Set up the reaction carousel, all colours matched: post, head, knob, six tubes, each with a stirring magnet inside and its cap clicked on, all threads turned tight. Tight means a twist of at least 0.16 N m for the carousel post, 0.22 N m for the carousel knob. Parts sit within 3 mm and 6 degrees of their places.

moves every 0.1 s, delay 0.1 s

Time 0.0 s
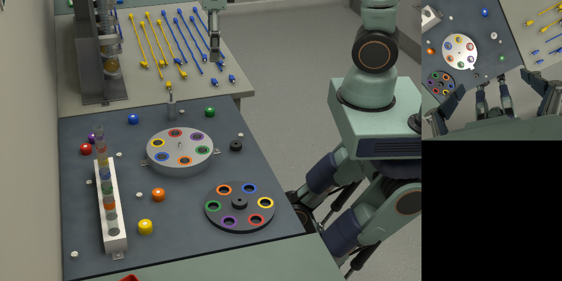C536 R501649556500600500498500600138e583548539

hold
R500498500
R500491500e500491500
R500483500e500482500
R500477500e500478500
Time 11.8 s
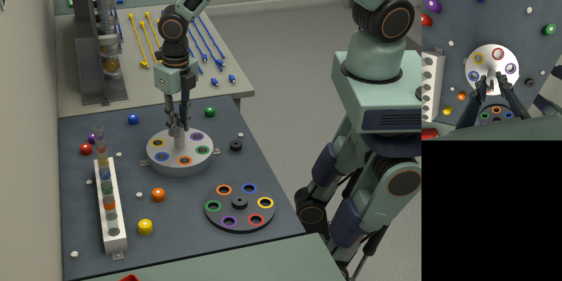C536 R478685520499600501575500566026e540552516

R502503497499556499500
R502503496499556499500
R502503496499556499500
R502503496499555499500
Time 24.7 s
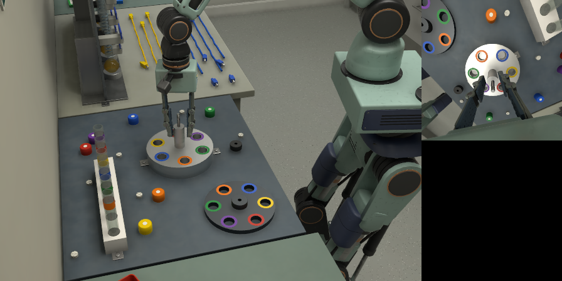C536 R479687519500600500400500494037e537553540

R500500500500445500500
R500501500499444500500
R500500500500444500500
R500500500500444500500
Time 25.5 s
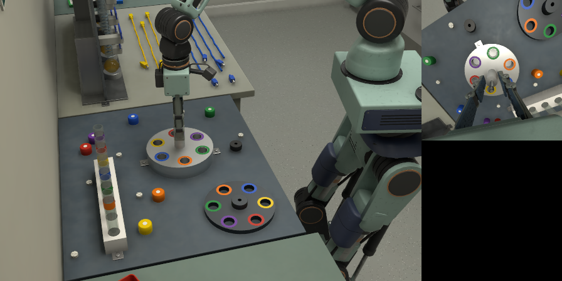C536 R479687519500600500515500401037e535559557

R500500500
R500500500500500500500
R500500499500501500463
hold
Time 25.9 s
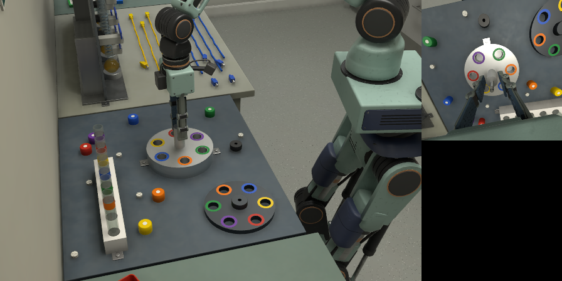C536 R479687519500600500533500406037e534560559

hold
hold
hold
hold
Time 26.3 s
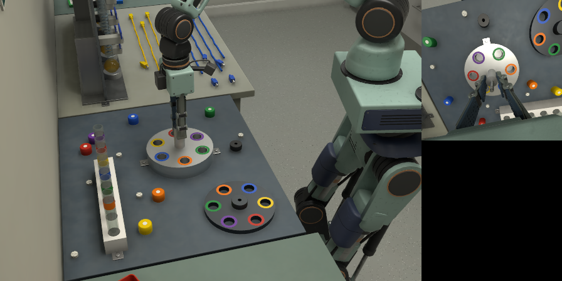C536 R479687519500600500532500405027e534560559

R501500500500512500500
R501500500500534500500
R501500499500551500500
R501500499500555500500
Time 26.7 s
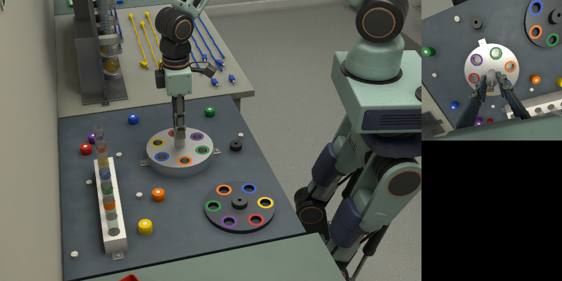C536 R479687519500600500509500400026e535559557

R501500499500555499500
R501500499500555499500
R501500500500556500500
R501500499500557500500
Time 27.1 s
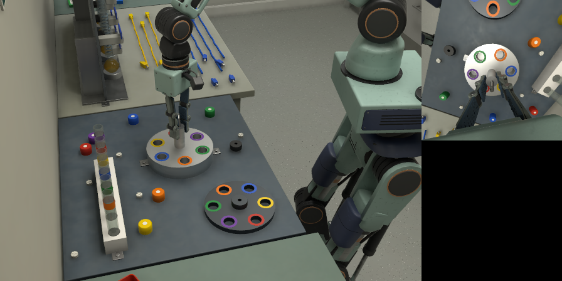C536 R479687519500600500433500426026e536555549

R501500499500556500500
R501500499500555500500
R501500499500556500500
R501500499500557499500
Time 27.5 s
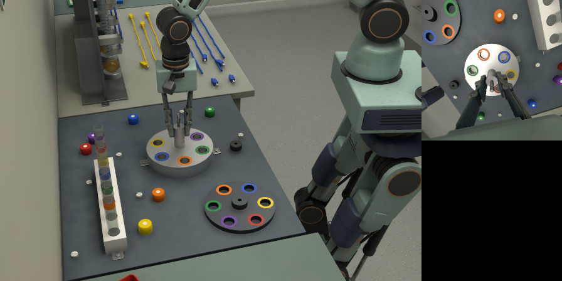C536 R479687519500600500400500500026e537553540

R502500499500556499500e502497477
R502500499500556499500
R502501499500557499500
R502501499500556499500
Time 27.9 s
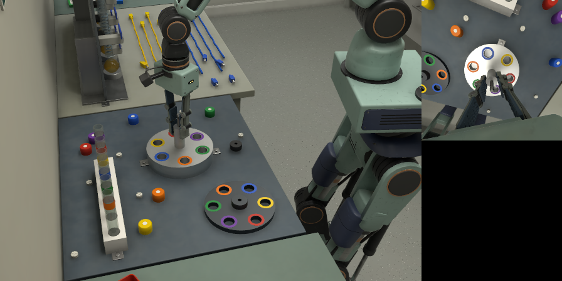C536 R479687519499600500433500574026e538551531

R502501498499556499500
R502501498499557499500
R502501498499557499500
R502501498499557499500
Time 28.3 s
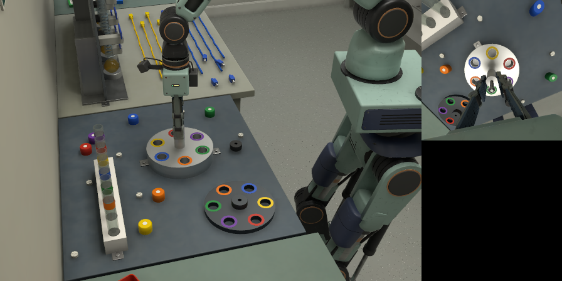C536 R479687520499600500510500599026e539551523

R502501498499556499500
R502501497499555499500
R502501497499555499500
R502501497499555499500
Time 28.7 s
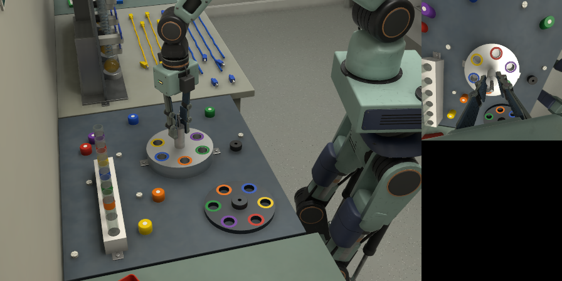C536 R479687520500600500581500558026e540552515

R502501497500555499500
R502501497500556499500
R502502497500556499500
R502502497499557499500
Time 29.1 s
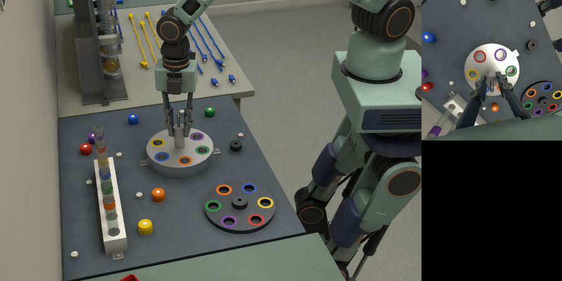C536 R479687520499600500598501480026e541554506

R502502497499556498500
R501502497499555498500
R501502497499555498500
R501502497499555499500e502514478
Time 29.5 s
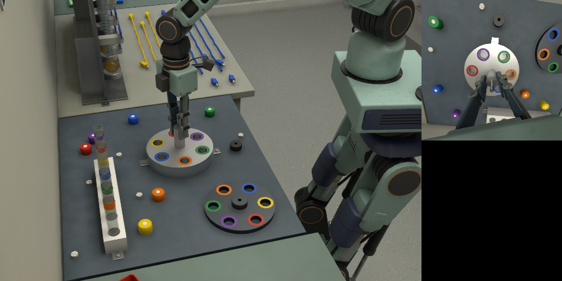C536 R479687520499600500549501413026e542558498

R501502497499543499500
R501502497499520499500
R501502497499506499500
hold
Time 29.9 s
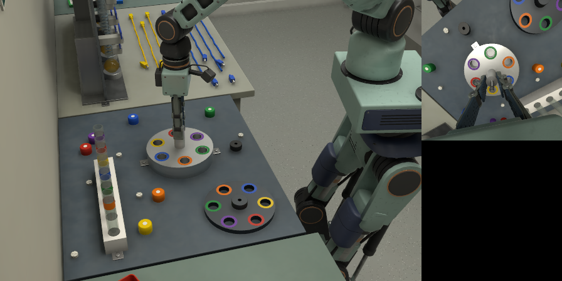C536 R479687520499600500492500400026e543562491

hold
R501502497499499499510
hold
hold
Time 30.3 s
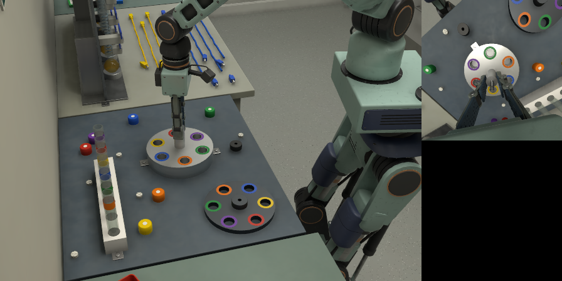C536 R479687520499600500491500400027e543562491

hold
R500500501500488500500
R500500500500467501500
R500500500500452501500
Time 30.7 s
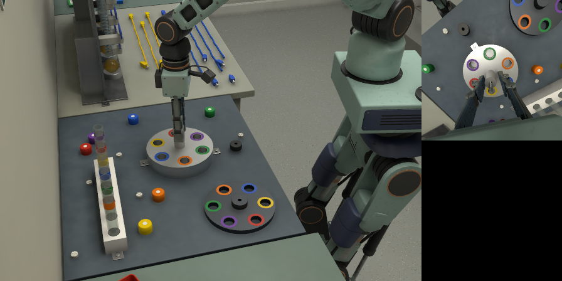C536 R479687519500600500499500400037e542562492

R500499501500446500500
R500499500500445500500
R500500500499447501500
R500500500499446501500
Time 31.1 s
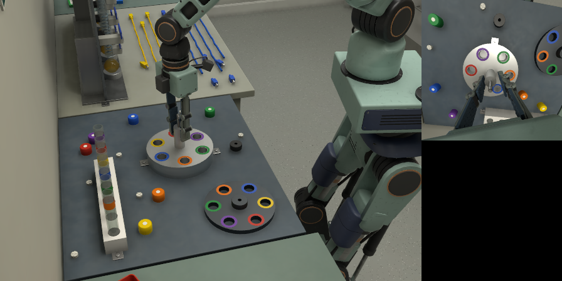C536 R479687519500600500568500427037e541558499

R500500501500447500500
R500499500500446501500
R500500500500445501500
R500500500500445501500
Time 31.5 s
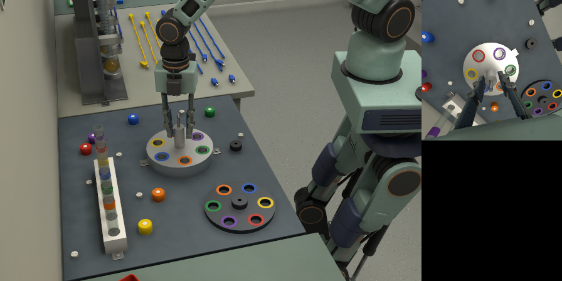C536 R479687519500600500600500499037e540554508

R500500500500446500500
R500499500500447500500
R500499500500446500500
R500500501500447500500
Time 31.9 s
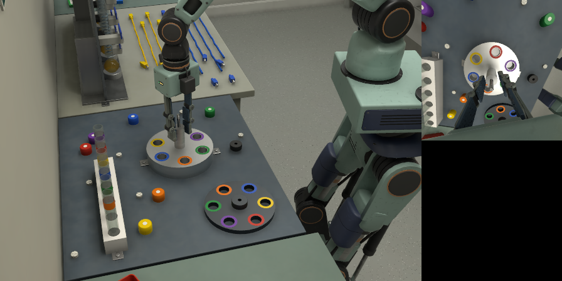C536 R479687519500600500568500573037e540552516

R500500501500447500500
R500500500500446500500
R500500500500447500500
R500500500499446500500
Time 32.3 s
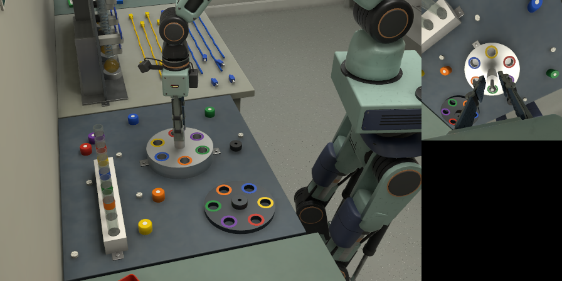C536 R479687519500600500495500600037e539552524

R500500500499447500500
R500500501500446500500
R500500500500446501500
R500500500500446500500
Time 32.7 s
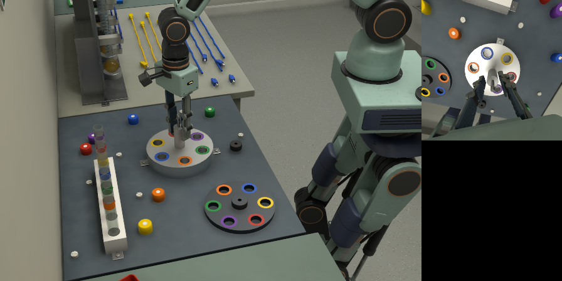C536 R479687519500600500424500565037e537552532

R501500501500446500500
R500500500500446500500
R500500500500445500500
R500500500500447500500
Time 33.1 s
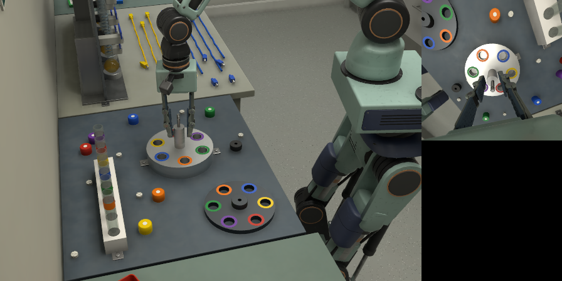C536 R479687519500600500401500488037e537553540

R500501500500447500500
R500501500500447500500
R500500500500447500500
R500500501499446500500
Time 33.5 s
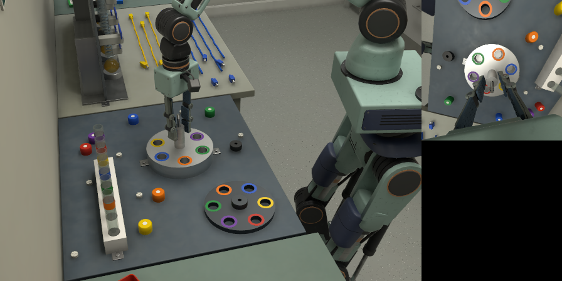C536 R479687519500600500440500420037e535555548

R500500501499447500500
R500500500500458500500
R500500499500480500500
hold
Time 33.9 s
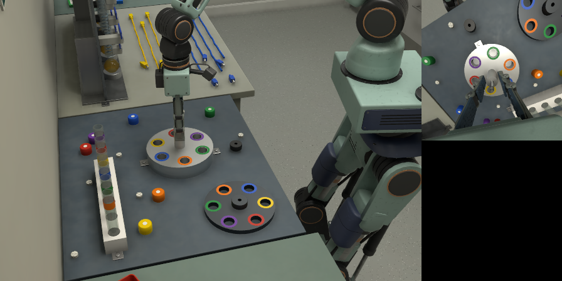C536 R479687519500600500510500401037e535559556

hold
R500500501500501500463
hold
R500500500
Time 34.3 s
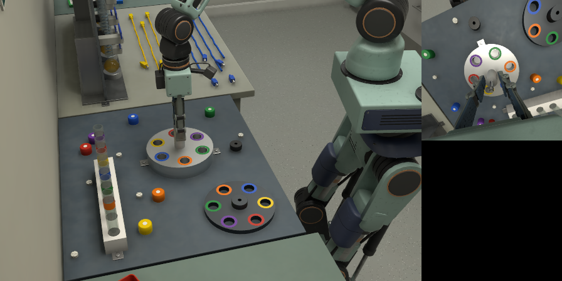C536 R479687519500600500515500401036e534559557

hold
hold
hold
R500500499500512500500
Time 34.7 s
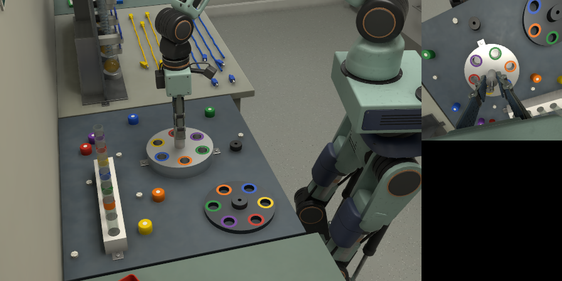C536 R479687519500600500515500401027e535559557

R500500499500533500500
R500500499500547500500
R500500500500552500500
R500500500500552500500
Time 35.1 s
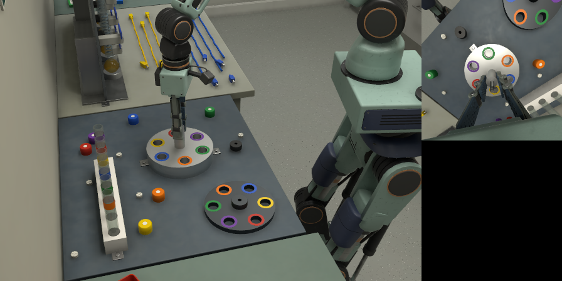C536 R479687519500600500473500404026e535557553

R500500500500552500500
R500500500500553500500
R500500500500552500500
R501500500500552500500
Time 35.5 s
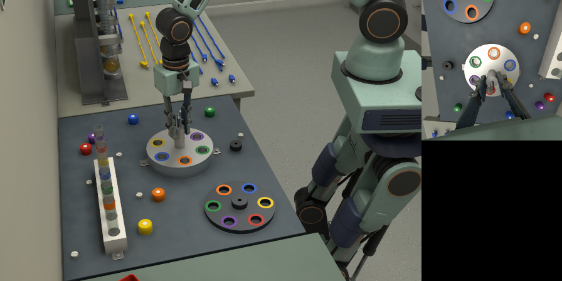C536 R479687519500600500413500451026e536554545

R501500500500553500500
R501500500500551499500
R501501500500552499500
R502501500500552499500
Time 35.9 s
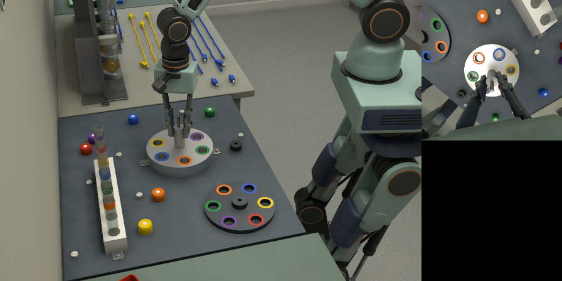C536 R479687519500600499404500528026e537552537

R502501500500552499500
R502501499500553499500
R502501499500553499500
R503501499500552498500
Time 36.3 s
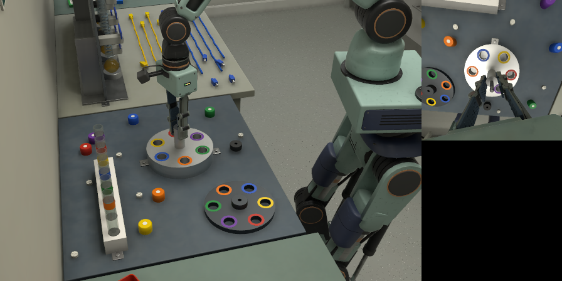C536 R478687519499600500452500587026e538551529

R503501498499551498500
R503501498499552499500
R503501498499552499500
R503501497499551499500
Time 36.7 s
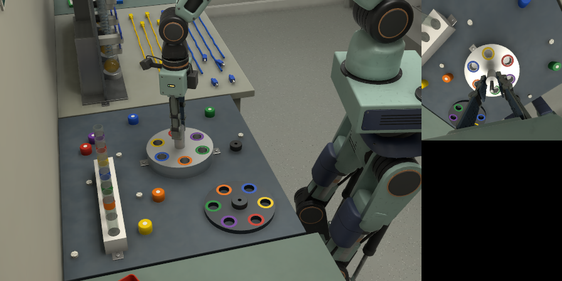C536 R478687520499600500529500596026e539552521

R503501497499552499500
R503501497499552499500e502505479
R503501497499553499500
R502501496499551499500
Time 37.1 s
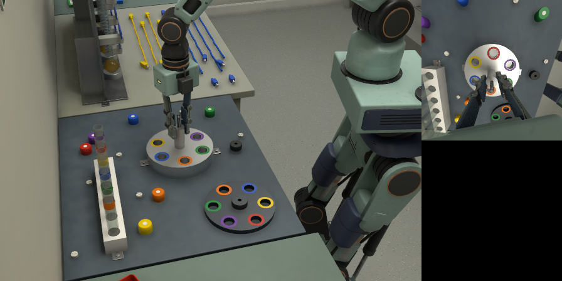C536 R478687520499600500588500547026e540553513

R502502496499552499500
R502502496499552499500
R502502496499553499500
R501502496499553498500
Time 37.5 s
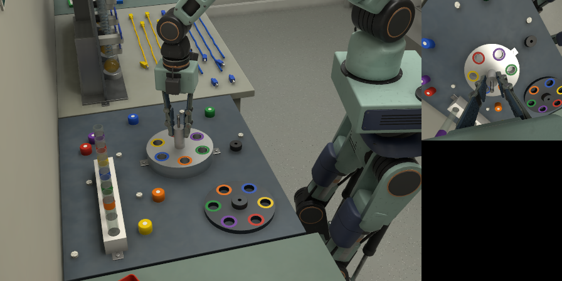C536 R479687520499600500596501472026e541555505

R501502496499553498500
R502502497500553499500
R503502498500553499500
R504502498500542498500
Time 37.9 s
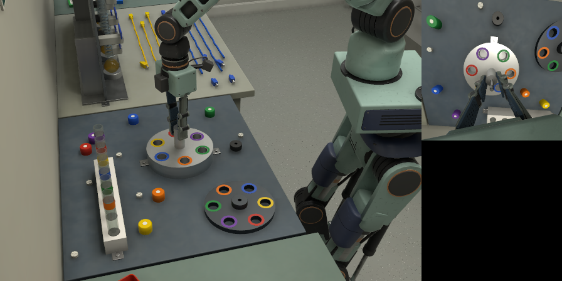C536 R478687520499600500549500413027e542559497

R504502498499521498500
R503502497
hold
hold
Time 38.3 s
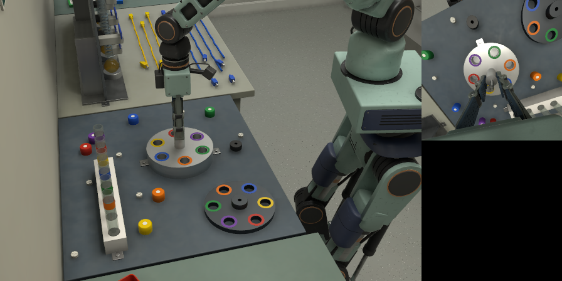C536 R478687520499600500513500401027e542561494

R503502497500500499513
hold
hold
hold
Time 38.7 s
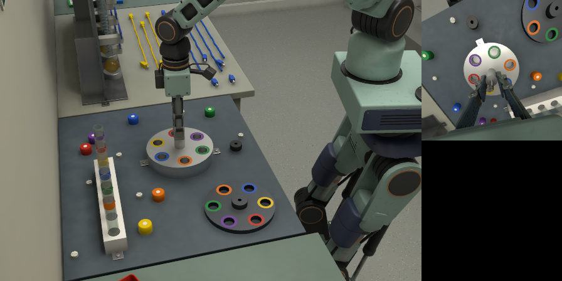C536 R478687520499600500512501401026e542561493

hold
hold
hold
hold
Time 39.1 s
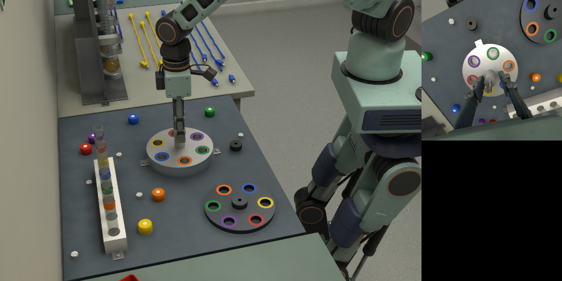C536 R479687519499600500512500401040e542561493

hold
hold
R500494500
R500486501
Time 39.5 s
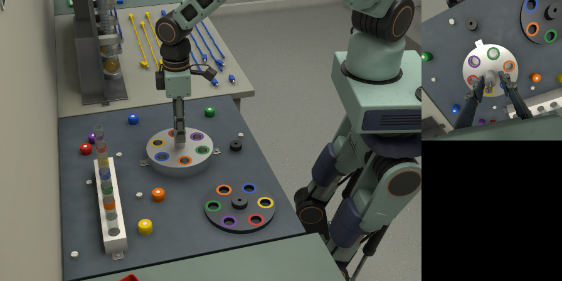C536 R479687519500600500513500401040e542561493

R500473500
R501464499500499500514
R505463495500495500500
R510469489500489499500
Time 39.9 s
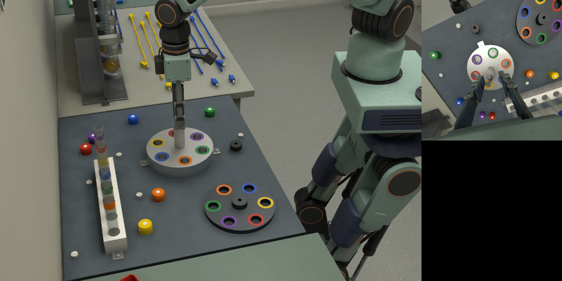C536 R479675519499600500514500401044e547556494

R518481477500482499500
R526493466500477500500
R531503460500475500500
R531509459500475500500
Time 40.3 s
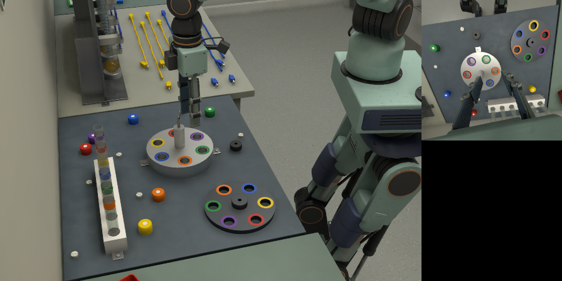C536 R488668507499600500541500409054e558547495

R530513460500475500500
R531515461500475500500
R530517462500476499500
R529519462500476499500
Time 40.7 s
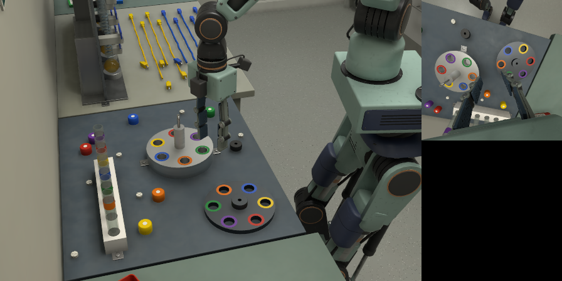C536 R501674490499600500572501430054e566544492

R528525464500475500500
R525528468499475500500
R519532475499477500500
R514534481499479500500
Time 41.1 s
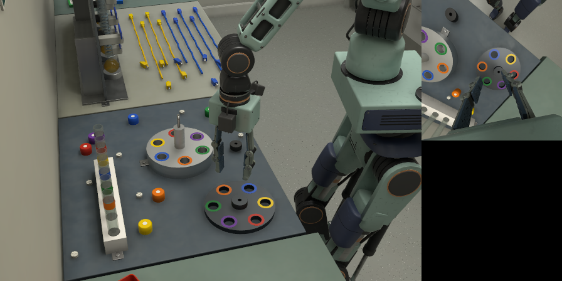C536 R513685475500600500593500462054e569547487

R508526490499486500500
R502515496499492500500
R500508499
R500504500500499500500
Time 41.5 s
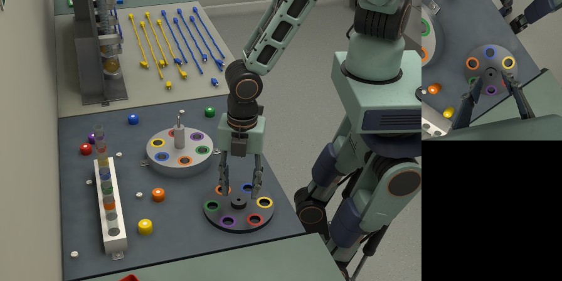C536 R515695471500600500598500481054e564552483

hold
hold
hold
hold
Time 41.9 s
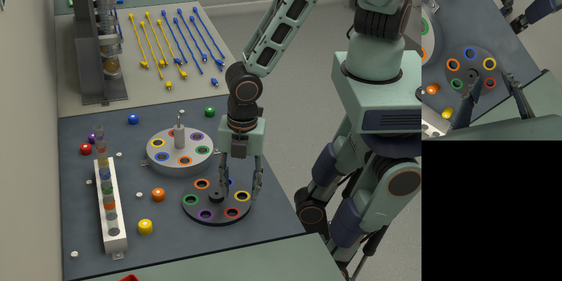C536 R515696471500600500598500481054e563552483

hold
hold
hold
R493500503500499500500
R485500506
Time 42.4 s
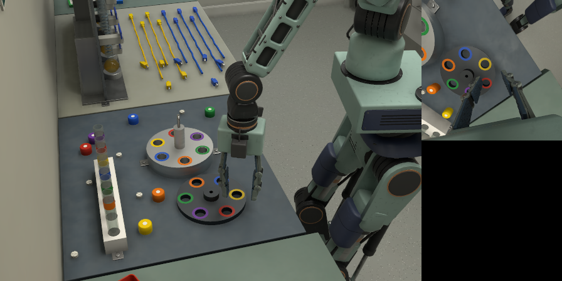C536 R515696471500600500598500481054e563552483

R474500511
R468501515500499500500
R472507513
R481513508
